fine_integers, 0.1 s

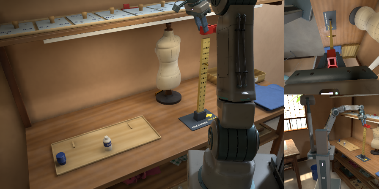R 103 -530 1278, -33 -21 -92, 54 -84 0, 27. Base. Camera 216 526 1533, 14 -86 -48, -99 -13 -6
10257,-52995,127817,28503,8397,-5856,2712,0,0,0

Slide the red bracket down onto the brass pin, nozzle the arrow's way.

10337,-53302,127205,28349,8757,-5824,1703,-8,-1,0
